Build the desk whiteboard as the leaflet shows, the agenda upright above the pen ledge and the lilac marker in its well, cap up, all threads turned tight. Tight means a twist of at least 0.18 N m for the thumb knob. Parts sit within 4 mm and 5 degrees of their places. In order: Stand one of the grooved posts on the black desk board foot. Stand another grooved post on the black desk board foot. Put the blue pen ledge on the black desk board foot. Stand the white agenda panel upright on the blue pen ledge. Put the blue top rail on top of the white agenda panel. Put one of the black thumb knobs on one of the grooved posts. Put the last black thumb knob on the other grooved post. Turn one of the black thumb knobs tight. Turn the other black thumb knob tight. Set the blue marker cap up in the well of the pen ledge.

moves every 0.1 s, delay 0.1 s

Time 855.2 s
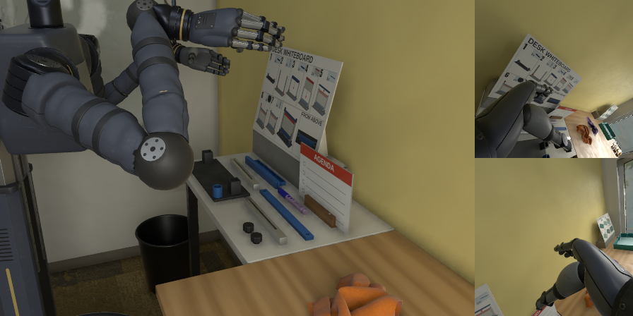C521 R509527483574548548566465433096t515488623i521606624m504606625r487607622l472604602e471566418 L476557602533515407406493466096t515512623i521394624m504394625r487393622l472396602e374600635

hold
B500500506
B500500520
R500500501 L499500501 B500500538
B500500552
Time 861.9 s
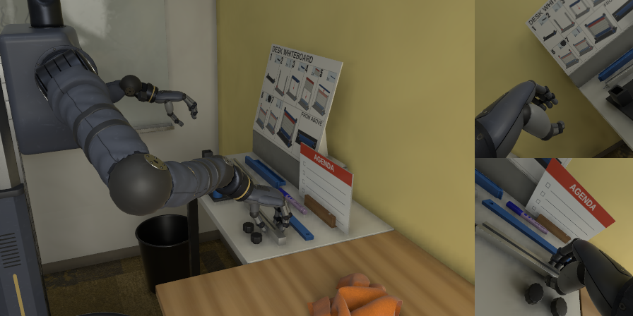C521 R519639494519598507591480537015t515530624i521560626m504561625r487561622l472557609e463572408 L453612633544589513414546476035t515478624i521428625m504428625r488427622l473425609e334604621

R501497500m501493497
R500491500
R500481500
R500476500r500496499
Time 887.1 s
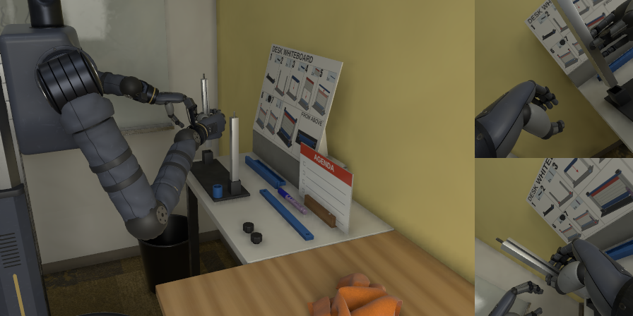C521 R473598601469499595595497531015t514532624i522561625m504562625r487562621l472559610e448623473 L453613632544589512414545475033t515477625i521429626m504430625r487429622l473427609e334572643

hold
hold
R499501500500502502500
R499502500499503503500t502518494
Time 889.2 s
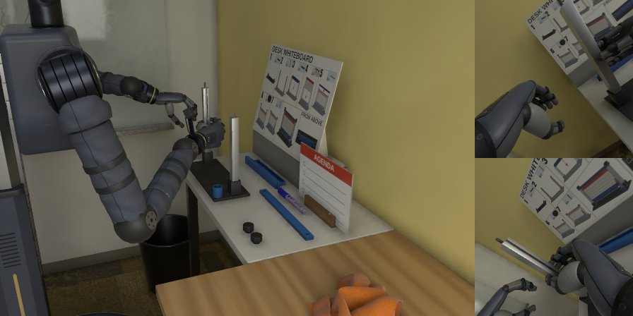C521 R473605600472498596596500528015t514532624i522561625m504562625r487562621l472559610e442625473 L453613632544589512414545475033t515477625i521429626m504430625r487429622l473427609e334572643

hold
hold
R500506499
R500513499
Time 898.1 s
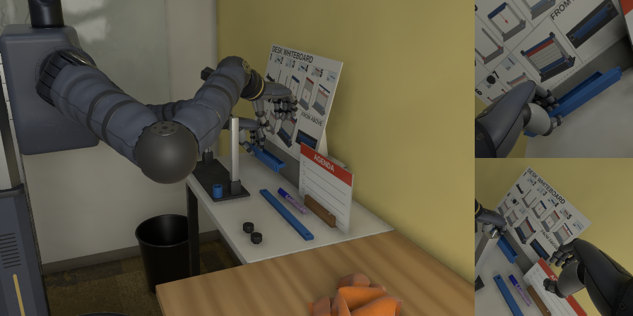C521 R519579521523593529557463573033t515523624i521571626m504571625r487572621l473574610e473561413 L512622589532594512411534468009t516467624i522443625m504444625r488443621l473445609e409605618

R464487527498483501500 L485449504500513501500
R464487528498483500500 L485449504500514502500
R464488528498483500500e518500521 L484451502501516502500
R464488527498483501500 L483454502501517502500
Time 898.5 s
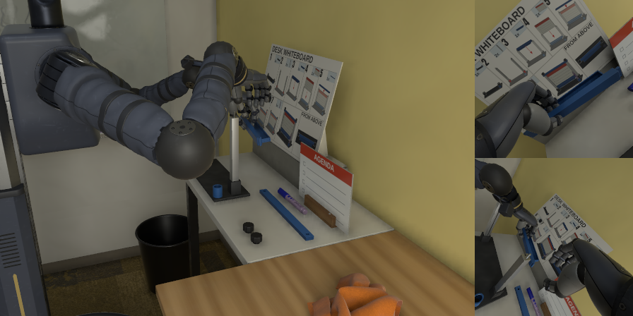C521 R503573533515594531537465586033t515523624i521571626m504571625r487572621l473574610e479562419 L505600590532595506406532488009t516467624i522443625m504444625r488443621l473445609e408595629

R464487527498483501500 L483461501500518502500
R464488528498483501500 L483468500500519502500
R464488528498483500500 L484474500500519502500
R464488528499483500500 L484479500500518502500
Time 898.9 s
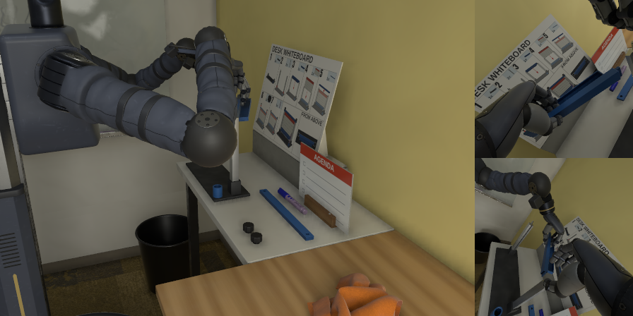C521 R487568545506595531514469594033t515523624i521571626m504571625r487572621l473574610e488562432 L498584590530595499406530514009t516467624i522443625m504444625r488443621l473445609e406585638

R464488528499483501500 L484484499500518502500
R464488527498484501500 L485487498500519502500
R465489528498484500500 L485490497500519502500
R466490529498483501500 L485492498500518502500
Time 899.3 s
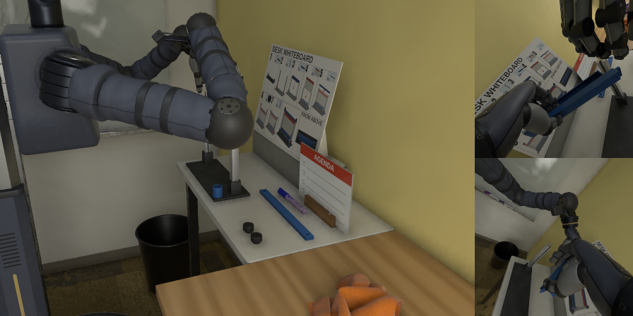C521 R470563557498596528490472595033t515523624i521571626m504571625r487572621l473574610e495561450 L491578589526596491413527541009t516467624i522443625m504444625r488443621l473445609e402579643

R467493529498483501500 L486495498501518502500
R469496528499484500500 L486496497501519502500
R477503523499487500500 L486497496500519502500
R487507517500491501500 L486497496500518502500
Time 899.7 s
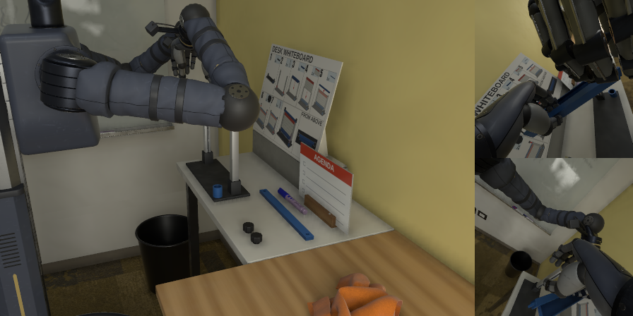C521 R456561569491597524466474591033t515523624i521571626m504571625r487572621l473574610e499558470 L484575587520597486427524564009t516467624i522443625m504444625r488443621l473445609e400577645

R494506508500495501500 L486497496501518502500
L486497495501519502500
L486497495500518502500
L486497496500517502500
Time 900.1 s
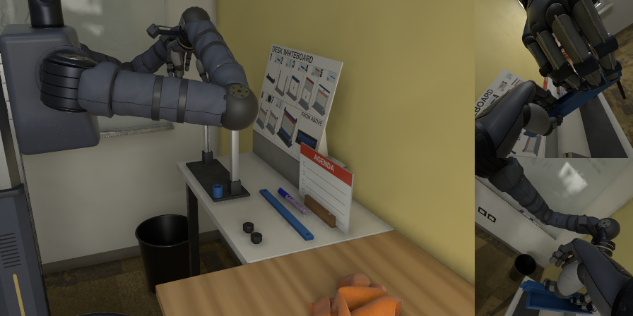C521 R454563572489597523460475588033t515523624i521571626m504571625r487572621l473574610e498560477 L477574585513598482448522582009t516467624i522443625m504444625r488443621l473445609e402576645

L489498498501515502500
R500500501 L492498498501511502500
L496499498
hold
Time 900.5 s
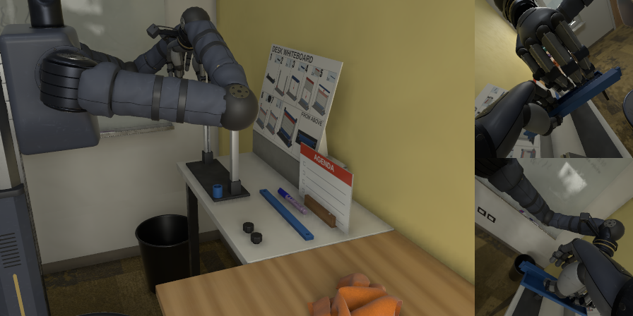C521 R454563573489597523461474588033t515523624i521571626m504571625r487572621l473574610e498560477 L473574584507598481464520591009t516467624i522443625m504444625r488443621l473445609e405575644

hold
R498510501501500500500e500503495
R497519503502499500500e498510496
R498521503 L500500500
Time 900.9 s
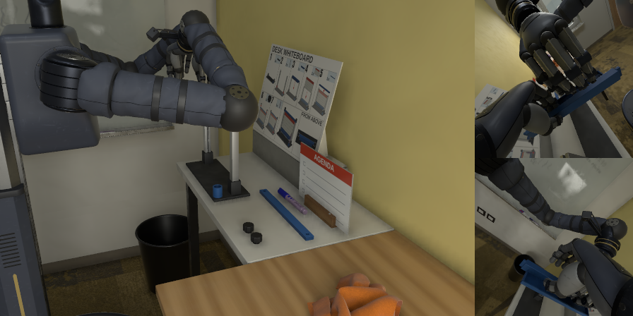C521 R453566573489596524460474588033t515523624i521571626m504571625r487572621l473574610e498560476 L473574584507598481464520591009t516467624i522443625m504444625r488443621l473445609e405575644

R498519503501500500500
R498516503 L499500500500501500500
R498512503
R499506502 L500499500
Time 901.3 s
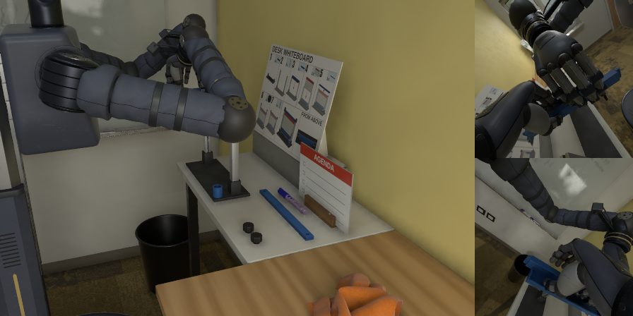C521 R452574575489596525460473587033t515523624i521571626m504571625r487572621l473574610e497567475 L473574584507598481465520591009t516467624i522443625m504444625r488443621l473445609e405575644

Rt500499500
hold
hold
Rt500504500i500494500m500496500r500495500l500496500
hold
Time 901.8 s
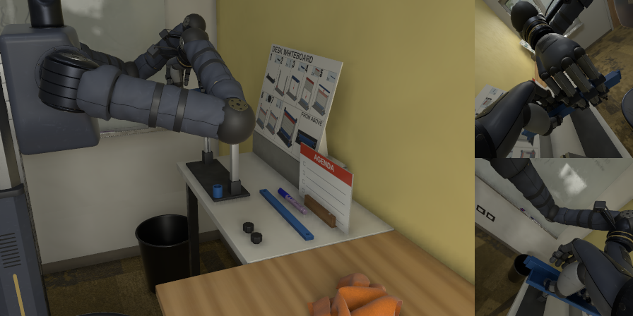C521 R452574575489596525460473588033t515523624i521571626m504571625r487572621l473574610e497567475 L473574584507598482465520591009t516467624i522443625m505444625r488443621l473445609e405575644

Rt500504500i500494500m500496500r500495500l500496500 Lt501474489i498512495m500507497r500502499l501501500
Rt500503500i500494500m500496500r500495500l500495500
Rt500503500i500494500m500496500r500495500l500495500
Rt500503500i500494499m500496500r500495500l500494500
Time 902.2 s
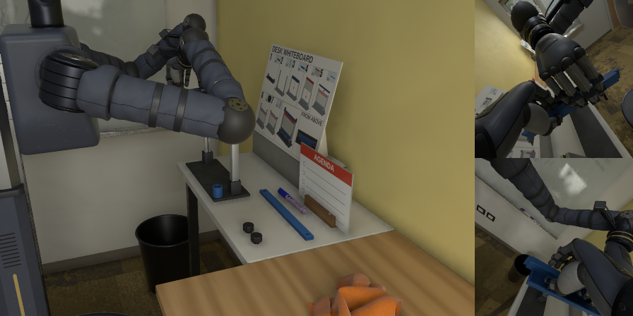C521 R452574575489596525460473588020t515528624i521561626m504564625r487564621l472566610e497567475 L473574584507598481465520591009t516467624i521443625m504444625r488443621l473446609e405575644

Rt500504500i500494499m500495500r500495500l500494500
Rt500504500i500495500m500496500r500495500l500494500
Rt500499500i500500501m500495500r500495500l500494500
Ri500501500m500495500r501500500l500494500
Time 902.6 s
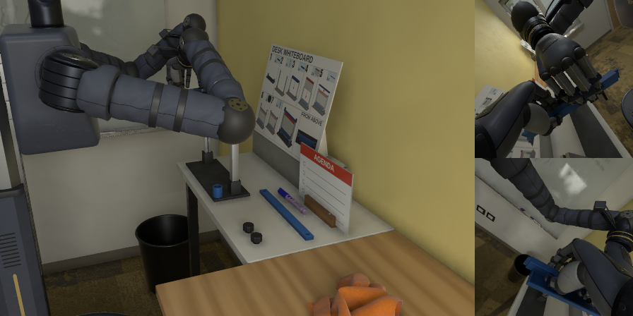C521 R452574575489596525460473587013t515530625i521557626m504559625r487559622l472559610e497567475 L473574584507598481465520591009t516467624i521443625m504444625r488443621l473446609e405575644

Rm500495500l500494500
Rm500495500r500501500
Rt501512497i500493498m500498499r500499500
Rt502523493i499488496m500497497r500497499
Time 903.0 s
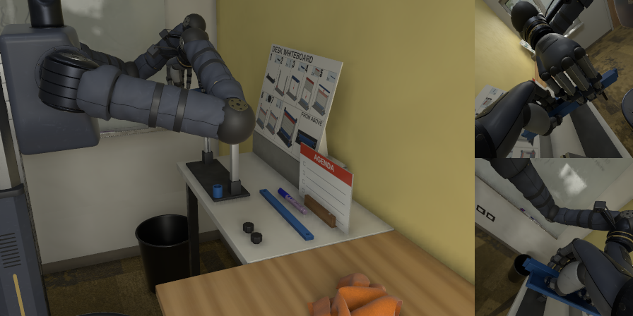C521 R452574575489596525460472587012t515529624i521556625m504556626r488559622l472553610e497567475 L473574584507598481465520591008t516467624i521443625m504444625r488443620l473446609e405575644

Rt503530489i499485494m501494496r500496499
Rt503527489m501492496l501499499
R500501500500500500500t502527490i499485494m501491496l501497499
Ri499484494r501496498
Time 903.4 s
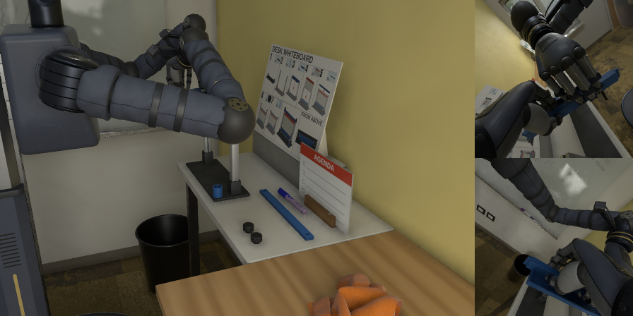C521 R452574575489596525460473587009t516532624i521556625m504557625r487558622l473553609e497567475 L473574584507598481465520592009t516467624i521443625m504444625r488443621l473446609e405575644

Rr501495498l500499500 Lt500475490i500513495r500501500l500501500
hold
hold
Lt500487496i499507498m500504499r500501500
Lt500499500i499500500m500501500r500500499l500499500
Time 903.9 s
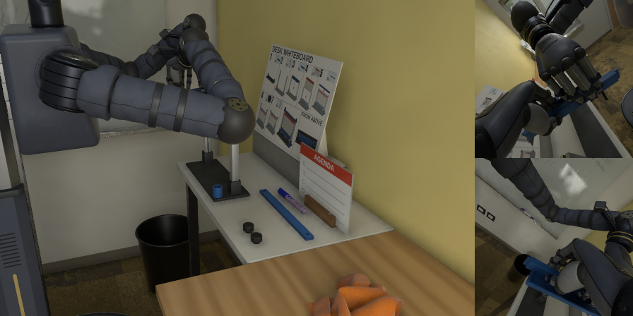C521 R452575575489596525460473587009t516532624i522555626m505556625r488558621l473551609e497567475 L473574584507598481465520592009t516467624i522442625m504443625r488443621l473446609e405575643

Lt500501500i499499500m500499500r500498500l500498500
Lt500502500i500497500m500497500r500497500l500498500
Rt503527489i498485493r500497499l499501500 Lt500503499i500496499m500496499r500496500l500496500
Lt500507500i500492500m500490500r500491500l499490500
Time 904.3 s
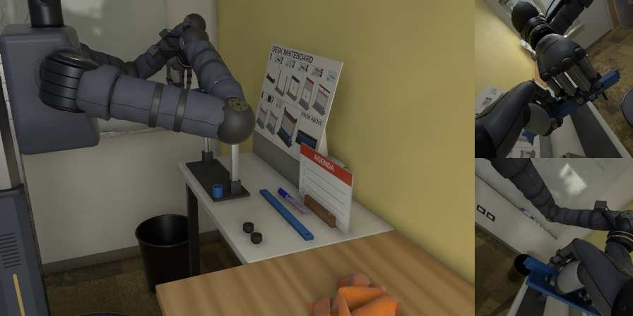C521 R452575575489596525460473587009t516532624i522555626m505556625r488557621l473551609e497567475 L473574584507598481465520591014t516469624i521439625m504441625r488440621l474444609e405575644

Lt500509500i500489500m500488500r500490500l499486500
Lt499507500r500490501
Rt501527489l501499500 Lt499504500l500490500
hold
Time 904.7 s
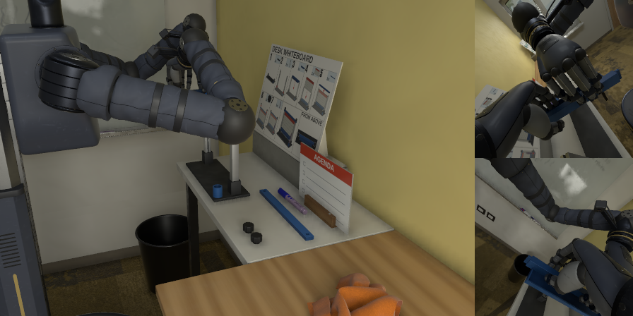C521 R452575575489596525460473587009t516532624i522555625m505555625r488557621l472552609e497567475 L473574584507598481465520591033t516477624i521429625m504429625r488430621l473431609e405575644

hold
hold
L500499500
L500497500
L499489502
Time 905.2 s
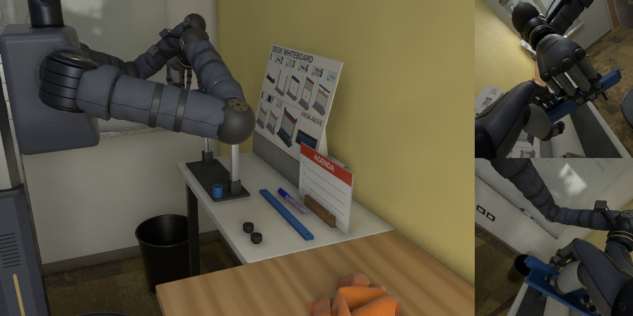C521 R452575575489596525460472587009t516532624i522555625m505556625r488557621l473551609e497567475 L473573584507598481465520591036t515479624i521428625m504428625r488427622l473425609e405575644

L498478504
L496475510499496499500
L493481518498491498500
R501499501500502500500 L491491524497487497500
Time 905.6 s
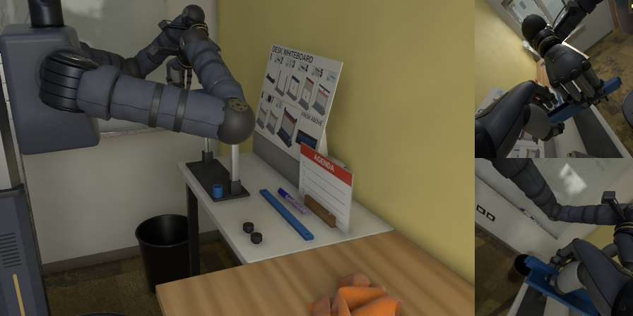C521 R452575575489596525460472587009t516532624i522555625m505555625r488557621l473551609e497567475 L472566586508598481463521590036t515479624i521428625m504428625r488427622l473425609e405571645

R503498502500506500500 L490501526497485496500
R507498503500511499500 L490507525496484496500
R511497504500515499500 L491509525496483496500
R513496505500518500500 L491509525496483496500
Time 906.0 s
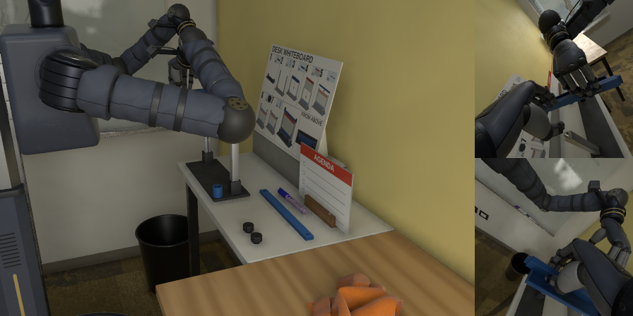C521 R455574576492596526471473592009t516532624i522555625m505556625r488557621l473551609e497566475 L468565599519596478443529577036t515479624i521428625m504428625r488427622l473425609e385573651

R513496505500519500500 L491508525497484496500e453497507
R513495506500519500500 L491508525497484496500
R513495506500519500500 L490509524496484495500
R513496505500518500500 L490510524496484495500
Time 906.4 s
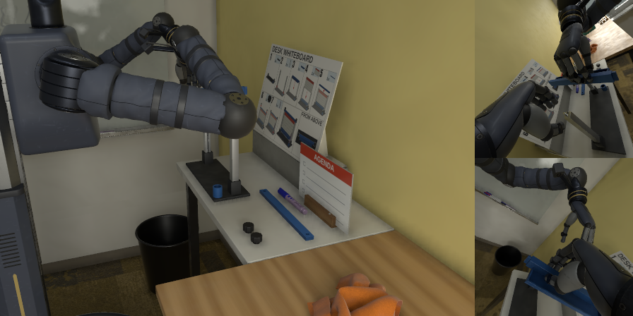C521 R460573578498596527495473596009t516532624i522555625m505555625r488557621l473551609e497564476 L465568609529593480429535561036t515479624i521428625m504428625r488427622l473425609e370572653

R512496505500518500500 L489510524497484496500
R511497505500517499500 L489510521497485497500e453464498
R508498504500513499500 L490509516497489497500e461448497
R506498502500510500500 L492507511498492497500e471427497
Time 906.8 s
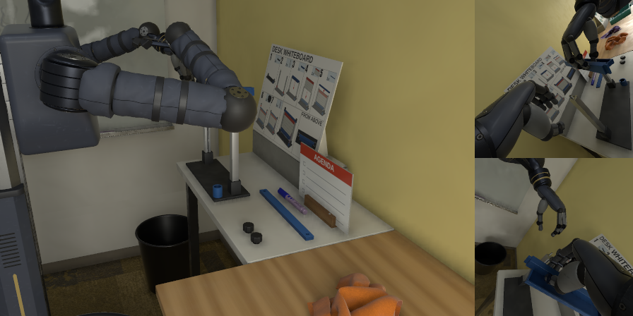C521 R466571581506596527521473594009t516532624i522555625m505555625r488557621l473551609e498562481 L460573619540590483419543540036t515479624i521428625m504428625r488427622l473425609e348562652

R506498502500510500500t500527489i498484493 L494508510498492498500e482423493
R507499503499513500500 L492510512498491498500e486447490
R509498505499516499500 L488513512498491498500
R508498506500518499500 L490509510499493498500
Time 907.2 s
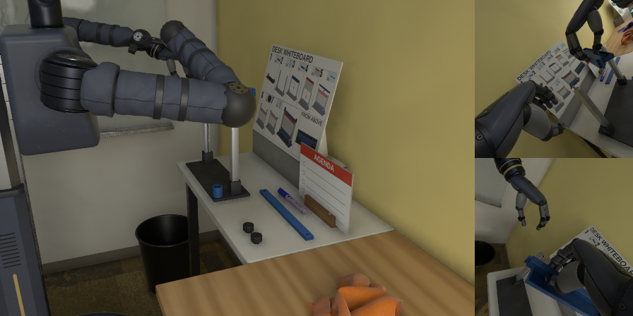C521 R469570582510596525537473589009t516532624i520555625m505555625r488556621l473551609e497560485 L457577624545588485416547528036t515479624i521428625m504428625r488427622l473425609e338533649

R508498506500519500500 L495504504
R508499505500519500500 L499501500
R508500504499518500500e497486519
R507499505499518500500e498475517
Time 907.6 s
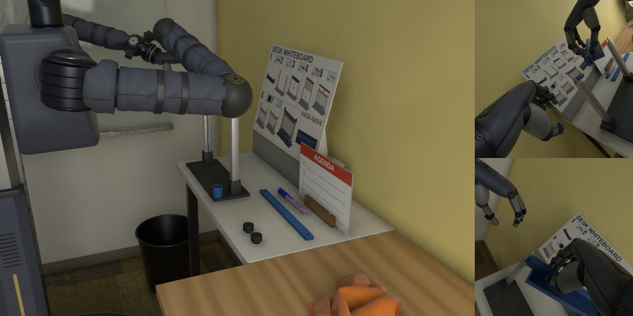C521 R474570585517596521563473573008t515532624i519555625m505555625r488556621l473551609e495556496 L455579627547587487416549522036t515479624i521428625m504428625r488427622l473425609e335530647

R506499505500519500500e496469518
R505499505500519500500e494467518
R506500505499518500500e493468517
R506501504499517500500e492471516
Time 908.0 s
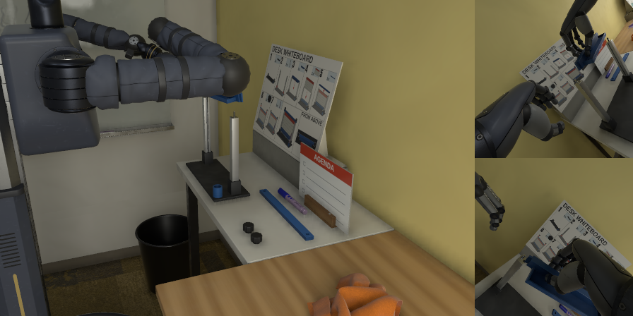C521 R476570586521596516580474555008t515532624i519555625m505555625r488556621l473551609e494546501 L454579627547587487416549522036t515479624i521428625m504428625r488427622l473425609e335530647

R505503504500515500500e492478514
R503503503500509499500e494484509
R501503501
R500502499500501500500e499494500
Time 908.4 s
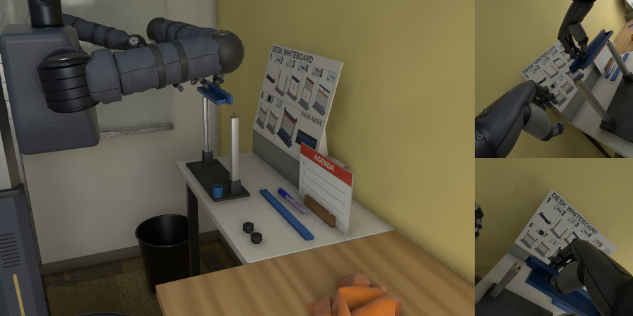C521 R479571588524596511589473537008t515532624i519555625m505555625r488556621l473551609e491536507 L455579627547587487416549522036t515479624i521428625m504428625r488427622l473425609e335530647

R500501499
hold
hold
R501499500499499503500
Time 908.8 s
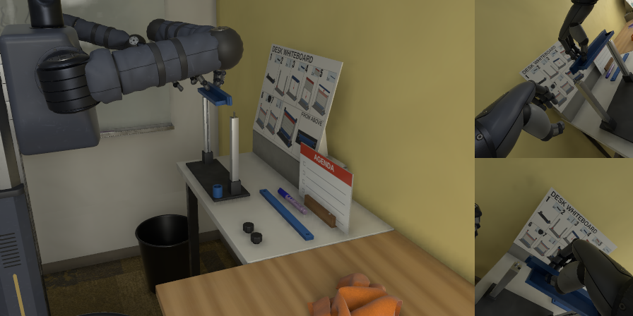C521 R479572588524596510590474536008t515532624i519555625m505555625r488556621l473551609e490534507 L455579627547587487416549523036t515479624i521428625m504428625r488427622l473425609e335530647

R501498500498498505500e502494494
R502498500498497506500e501490494
R502498500499497506500
R501500500t500527489r500499500e501497496
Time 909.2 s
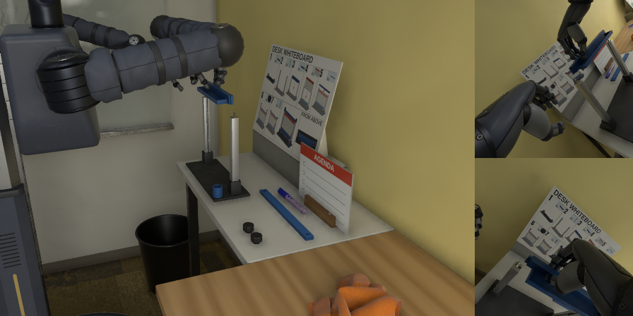C521 R479571588518598509590480539008t515532624i519555625m505555625r488556621l473551609e491532505 L455579627547587487416549523036t515479624i521428625m504428625r488427622l473425609e335530647

R500501500500499502500
hold
hold
R500503499499501499500
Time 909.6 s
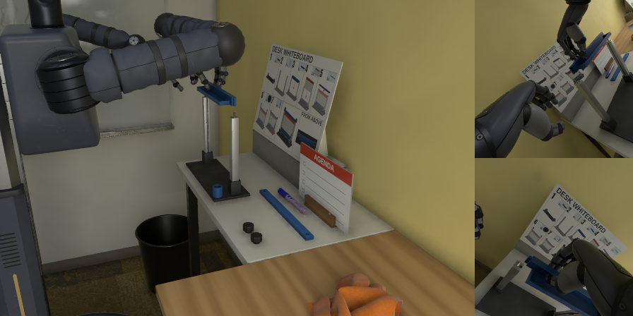C521 R479572588514599509590484541008t515532624i519555625m505555625r487557622l473551609e491532504 L455579627547587487416549522036t515479624i521428625m504428625r488427622l473425609e335530647

R500506499498501499500
R499510500497501499500
R499512500497502498500
R499511500
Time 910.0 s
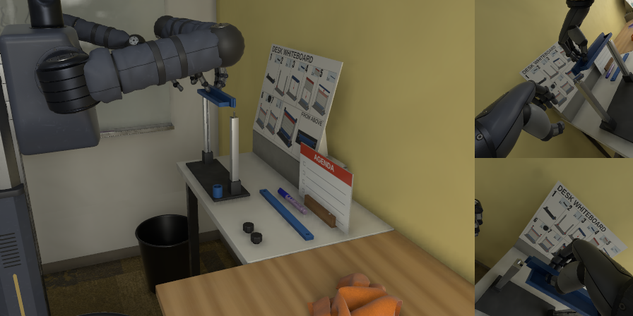C521 R479575588515599506590484540008t515532624i519555625m505555625r487557622l473551609e491533506 L455579627547587487416549523036t515479624i521428625m504428625r488427622l473425609e335530647

R500509499499501499500
R500508499
R500507500
R499505501
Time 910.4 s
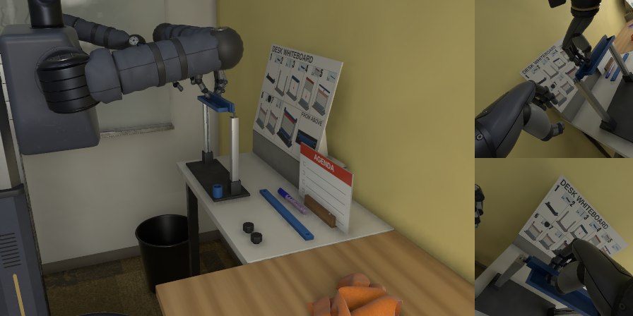C521 R479579588517598504591483538008t515532624i519555625m505555625r487557622l473551609e491535507 L455579627547587487416549523036t515479624i521428625m504428625r488427622l473425609e335530647

R499504502
R500505501502500501500
R500506499503500501500
R500505498502500501500
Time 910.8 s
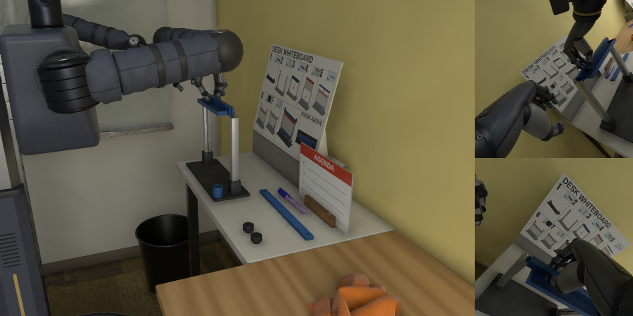C521 R479581589516598505591483538008t515532624i519555625m505555625r487557622l473551609e491536507 L455579627547587487416549522036t515479624i521428625m504428625r488427622l473425609e335530647

R501503498501500501500
hold
hold
R499500500
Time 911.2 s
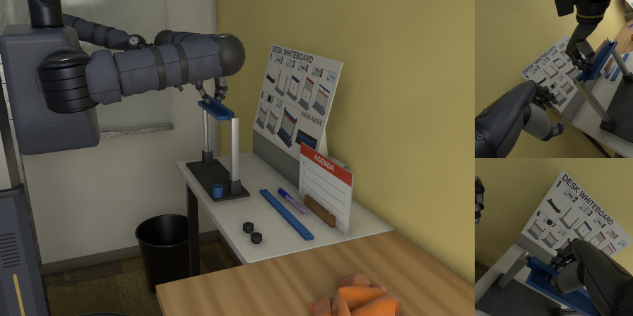C521 R479583588515599508591483538008t515532624i519555625m505555625r487557622l473551609e492538506 L455579627547587487416549523036t515479624i521428625m504428625r488427622l473425609e335530647

hold
R500501500
R500504500
R500509499
R500517499e500506501
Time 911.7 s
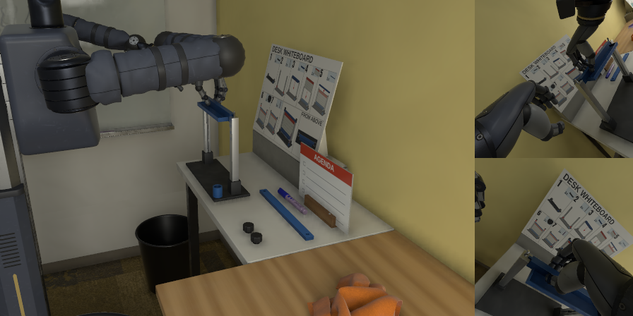C521 R479584588515599508591483538008t515532624i519555625m505556625r487557622l473551609e491538506 L455579627547587487416549523036t515479624i521428625m504428625r488427622l473425609e335530647

R500523500501500499500e501509500
R500528500e500514502
R500530499e500517502
R500530499e500515502
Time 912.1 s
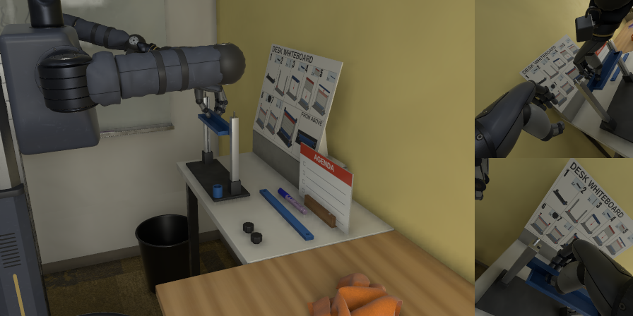C521 R479595588516598508591482538008t515532624i519555625m505555625r487557622l473551609e492543506 L455579627547587487416549522036t515479624i521428625m504428625r488427622l473425609e335530647

R500531500
R500531500
R500530500
R500530499
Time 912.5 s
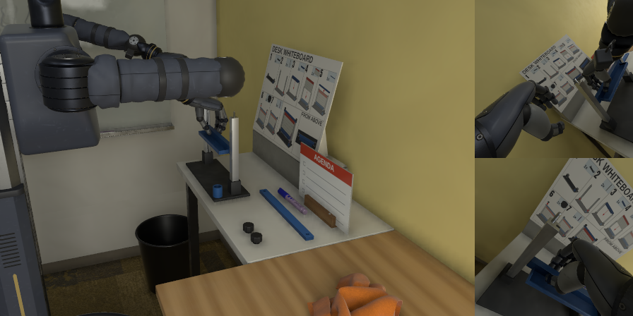C521 R479609588516598508591482538008t515532624i519555625m505555625r487557622l473551609e491550507 L455579627547587487416549522036t515479624i521428625m504428625r488427622l473425609e335530647

R500530499e498515501
R500527500e497512503
R500522500
R500515499
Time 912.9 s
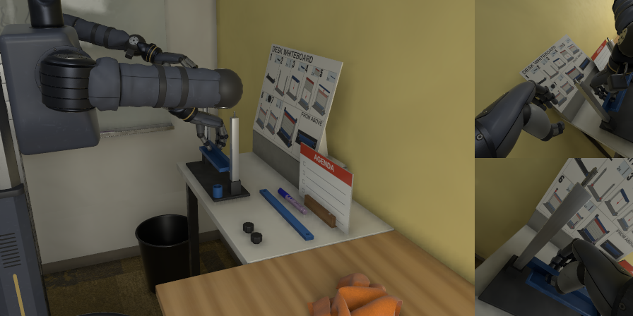C521 R479621588516598508591482538008t515532624i519555625m505555625r487557622l473551609e490557508 L455579627547587487416549523036t515479624i521428625m504428625r488427622l473425609e335530647

R500509499
hold
hold
hold
